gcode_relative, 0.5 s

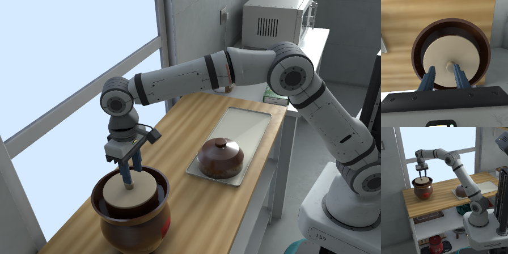R 472 -464 234, 0 0 -100, 98 21 0, 38. Base. Camera 897 75 819, -65 -52 -56, -60 80 -5

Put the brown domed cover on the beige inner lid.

G91 G1 X-111.4 Y6.2 Z4.0 A0.0 B0.0 C0.0 S66.2
